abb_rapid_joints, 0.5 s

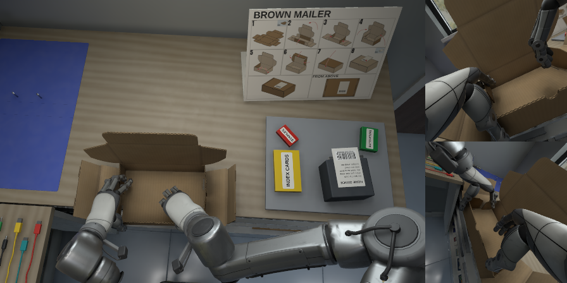R joints 70 46 -108 126 13 -51 84, 483 -25 965, 0 0 -100, 72 69 0, 67, tips 12 10 134, 25 93 135, 6 93 135, -11 93 131. L joints -4 14 -33 119 -15 -64 47, 514 134 911, 22 -19 -96, -97 -9 -21, 104, tips 8 16 130, 24 -114 134, 6 -120 132, -11 -119 128. Torso joints 873. Base. Camera 378 -117 1882, 33 2 -94, 6 -100 0
T_ROB_R: MoveAbsJ [69.8,46.4,-107.5,126.1,12.6,-51.0,84.3], vmax, fine, tool0;
T_ROB_R: g_MoveTo 66.6;
T_ROB_R: Set_thumb [11.9,9.8,134.2];
T_ROB_R: Set_index [25.0,92.7,135.2];
T_ROB_R: Set_middle [6.4,92.5,135.2];
T_ROB_R: Set_ring [-11.4,92.8,131.4];
T_ROB_L: MoveAbsJ [-4.1,13.7,-33.2,119.0,-15.0,-63.6,46.5], vmax, fine, tool0;
T_ROB_L: g_MoveTo 103.7;
T_ROB_L: Set_thumb [8.1,15.9,129.9];
T_ROB_L: Set_index [24.2,-114.0,134.2];
T_ROB_L: Set_middle [6.3,-119.7,132.1];
T_ROB_L: Set_ring [-11.4,-119.4,127.8];
Set_torso [872.7];
Set_base [0.0,0.0,0.0];

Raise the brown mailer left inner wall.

T_ROB_R: MoveAbsJ [50.1,66.6,-91.8,126.7,-18.5,-27.1,86.5], vmax, fine, tool0;
T_ROB_R: Set_thumb [12.0,9.4,134.2];
T_ROB_R: Set_index [25.0,92.8,135.2];
T_ROB_R: Set_middle [6.3,92.4,135.2];
T_ROB_R: Set_ring [-11.4,93.0,131.4];
T_ROB_L: MoveAbsJ [-3.9,13.7,-33.1,118.8,-14.6,-63.8,46.5], vmax, fine, tool0;
T_ROB_L: Set_thumb [8.0,15.6,130.0];
T_ROB_L: Set_index [25.1,-118.2,131.3];
T_ROB_L: Set_middle [4.6,-117.4,132.9];
T_ROB_L: Set_ring [-10.2,-119.5,127.7];
